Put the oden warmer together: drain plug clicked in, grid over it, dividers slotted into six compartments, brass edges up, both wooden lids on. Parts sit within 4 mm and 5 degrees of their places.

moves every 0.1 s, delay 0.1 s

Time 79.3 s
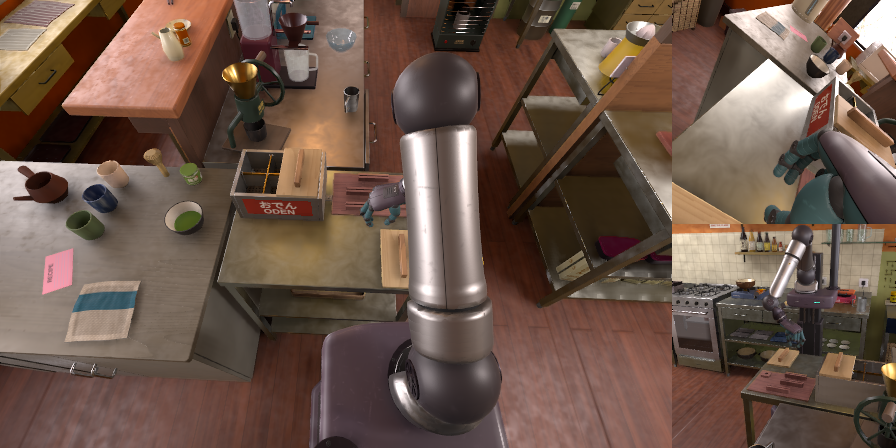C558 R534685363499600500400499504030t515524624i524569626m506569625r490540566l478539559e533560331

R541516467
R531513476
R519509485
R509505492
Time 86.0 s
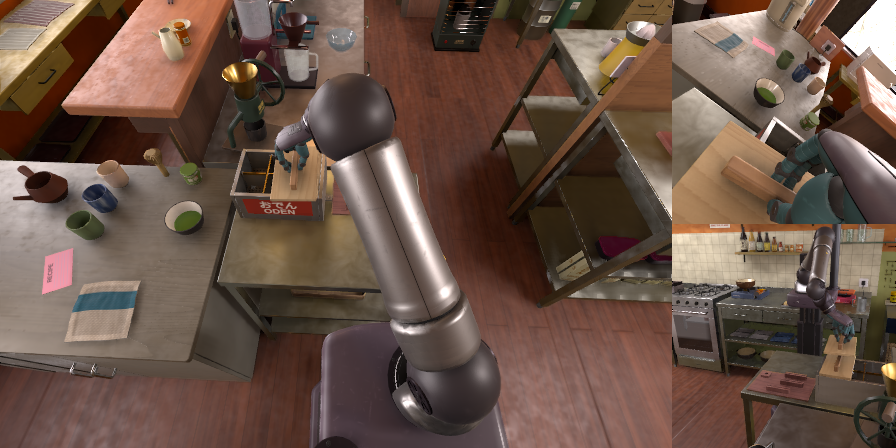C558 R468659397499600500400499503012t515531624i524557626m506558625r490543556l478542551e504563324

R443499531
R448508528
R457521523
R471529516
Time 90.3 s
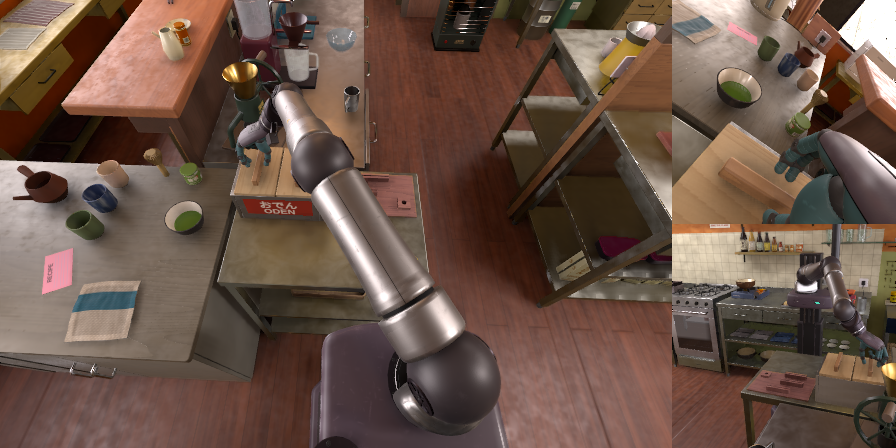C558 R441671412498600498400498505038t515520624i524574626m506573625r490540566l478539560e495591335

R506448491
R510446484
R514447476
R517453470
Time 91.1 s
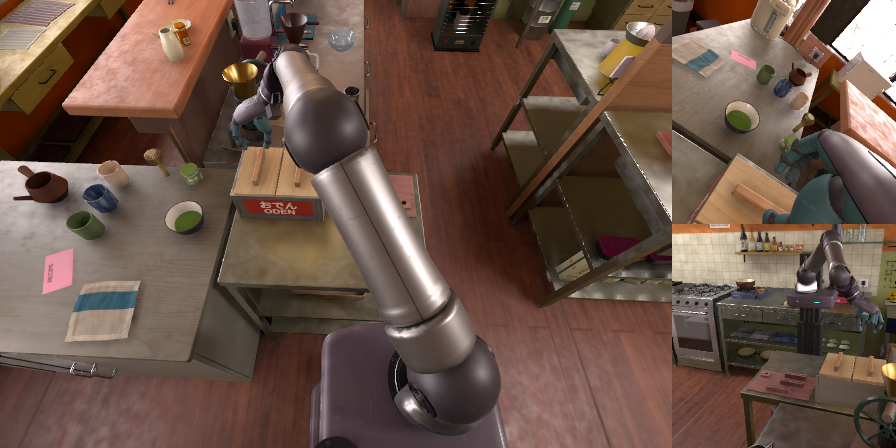C558 R448643399498600499400498505038t515520624i524574626m506573625r490540566l478539560e497565322

hold
hold
hold
hold
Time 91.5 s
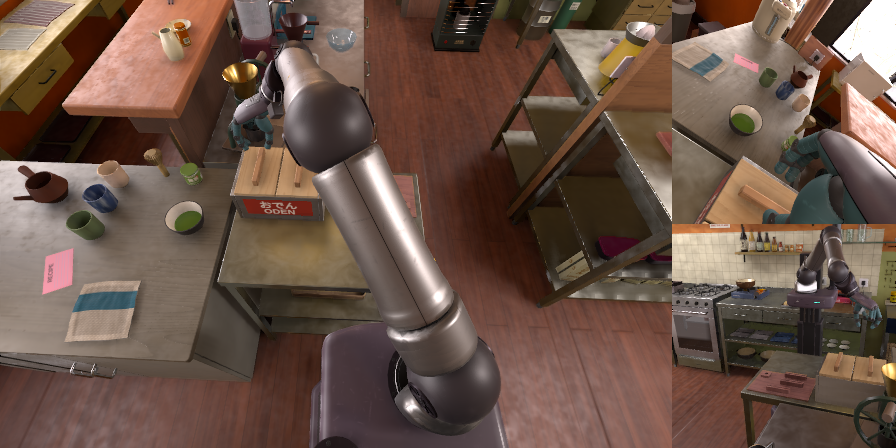C558 R449641397498600498400498505038t515520624i524574626m506573625r490540566l478539560e498561319

hold
hold
hold
hold
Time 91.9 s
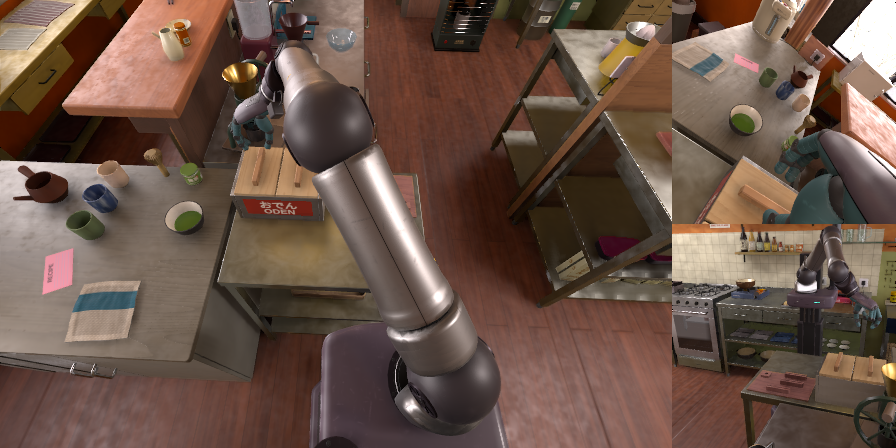C558 R449641397498600498400498505038t515520624i524574626m506573625r490540566l478539560e498561319

hold
hold
hold
hold
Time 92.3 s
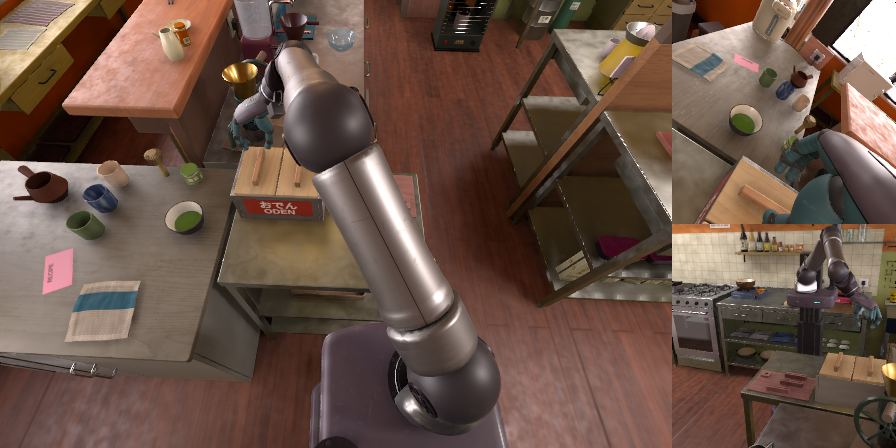C558 R449641397498600498400498505038t515520624i524574626m506573625r490540566l478539560e498561319

done
